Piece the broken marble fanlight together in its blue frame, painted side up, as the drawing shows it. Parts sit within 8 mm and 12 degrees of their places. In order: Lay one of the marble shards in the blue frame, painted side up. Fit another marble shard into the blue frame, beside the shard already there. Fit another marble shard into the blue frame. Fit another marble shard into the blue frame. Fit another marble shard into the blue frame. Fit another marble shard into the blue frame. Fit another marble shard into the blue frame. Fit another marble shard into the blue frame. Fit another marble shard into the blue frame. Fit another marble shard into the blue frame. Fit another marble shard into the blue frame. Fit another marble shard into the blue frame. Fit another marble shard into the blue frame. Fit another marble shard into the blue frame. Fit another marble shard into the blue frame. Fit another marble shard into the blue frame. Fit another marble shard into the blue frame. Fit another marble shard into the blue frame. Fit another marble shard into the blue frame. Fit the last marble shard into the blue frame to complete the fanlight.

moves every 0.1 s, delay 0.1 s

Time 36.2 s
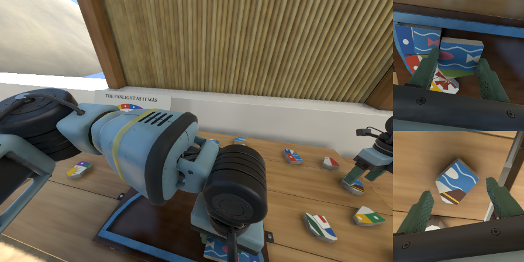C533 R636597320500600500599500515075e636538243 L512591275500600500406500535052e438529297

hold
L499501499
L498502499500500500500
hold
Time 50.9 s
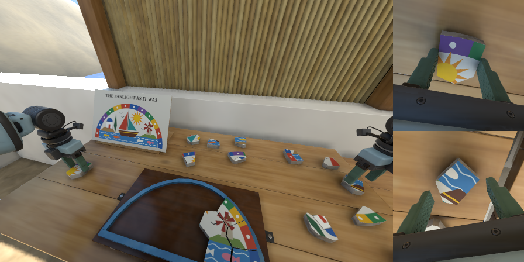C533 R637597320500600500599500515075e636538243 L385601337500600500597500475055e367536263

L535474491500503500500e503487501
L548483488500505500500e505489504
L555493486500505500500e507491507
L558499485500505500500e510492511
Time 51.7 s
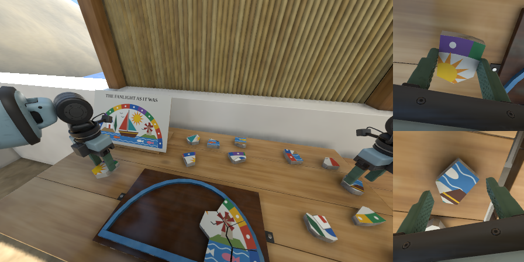C533 R637597320500600500599500515075e636538243 L424588327500600500593500464055e373528269

L558499485500507499500e526491522
L558499485500507499500e529490522
L558499485500507500500e535491524
L558499485500507500500e537493523
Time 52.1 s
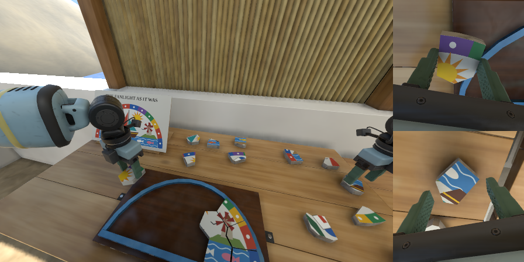C533 R637597320500600500599500515075e636538243 L449589320500600500589500454055e385524279

L558500485500507499500e540494522
L557500485500507499500e543494520
L558499485500506500500e546494518
L558499485500506500500e549496516
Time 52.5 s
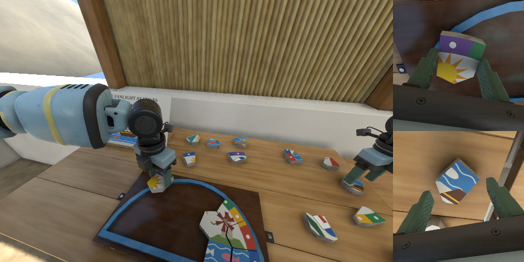C533 R637597320500600500599500515075e636538243 L475589314500600500583500445055e403521288

L557499486500506499500e549496512
L554501486500505499500
L548503487500504500500
L536505491500503500500
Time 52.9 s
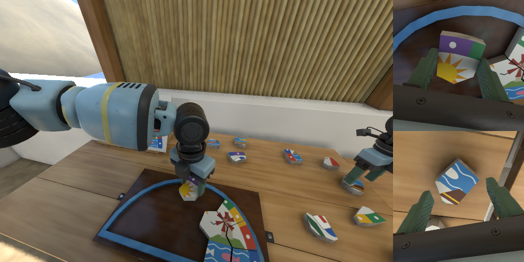C533 R637597320500600500599500515075e636538243 L497589308500600500579500439055e425519294

L523507494
L510506497
hold
hold
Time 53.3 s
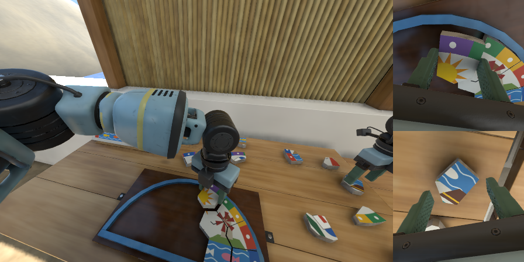C533 R637597320500600500599500515075e636538243 L511592304500600500577500436055e435522296

hold
L500500500500501500500
L500501500
L500505499
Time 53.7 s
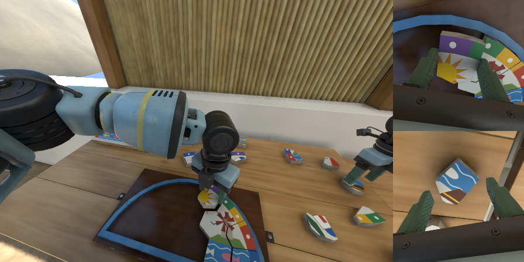C533 R637597320500600500599500515075e636538243 L511592304500600500577500436055e435522296

L500510499
L500512500e502503501
L500510500
L501505500
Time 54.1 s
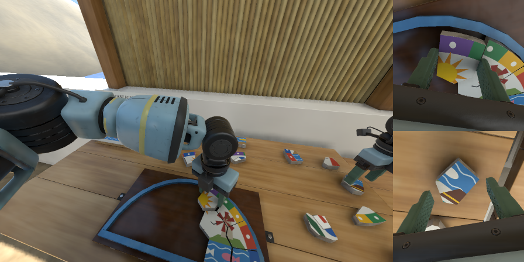C533 R637597320500600500599500515075e636538243 L511595304500600500576500435055e436523296

L502502499
hold
L502499499
L502499499
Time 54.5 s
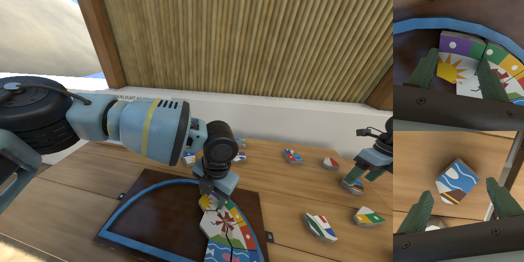C533 R637597320500600500599500515075e636538243 L511597304500600500576500435055e437524296

L502499499
hold
L501500500500500500510
L500500500500500500507
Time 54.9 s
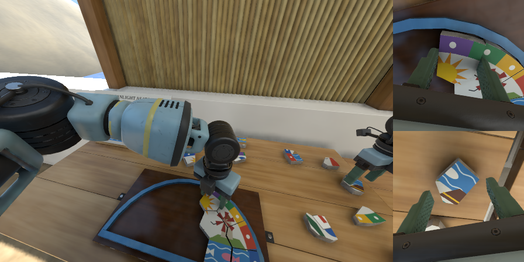C533 R637597320500600500599500515075e636538243 L512597303500600500576500435055e437524296

hold
hold
hold
hold
hold
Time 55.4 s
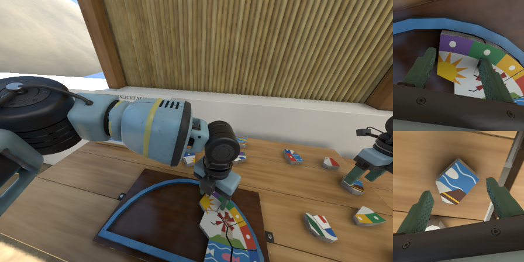C533 R637597320500600500599500515075e636538243 L512597303500600500576500435062e437524296

hold
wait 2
L500493500
L499486503500501500500
L492485520501505500500
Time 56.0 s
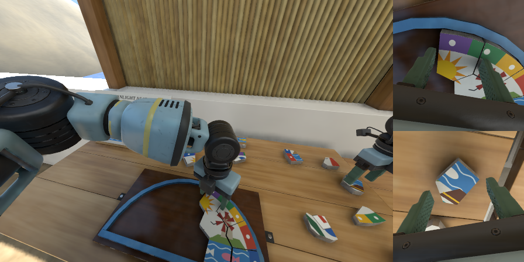C533 R637597320500600500599500515075e636538243 L512596303500600500576500435062e437524296

L484490539500509500515
L478496551500513500500e487508502
L477499555500517500500e491509502
L477500556500519500500e496513503
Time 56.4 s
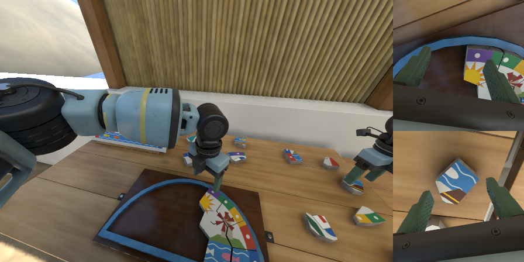C533 R637597320500600500599500515075e636538243 L506591318500600500567500426077e433525297

L477501555500520500500e501513503
L478504552501518500500
L481507546501515500500
L487513532501511501500
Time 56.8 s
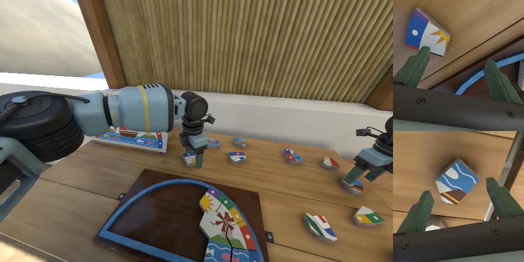C533 R637597320500600500599500515075e636538243 L497592339500600499547499412077e433531298

L493515518501506501500
L498511507501503500500
hold
L500500500
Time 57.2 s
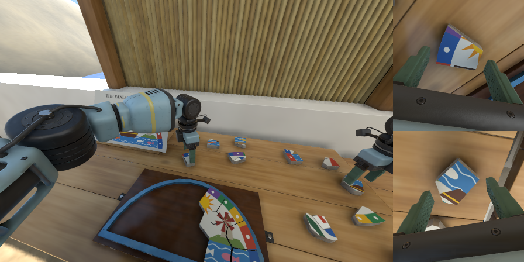C533 R637597320500600500599500515075e636538243 L492597351500600500534500406077e436536299

hold
L500501500
L501507500
L501513499
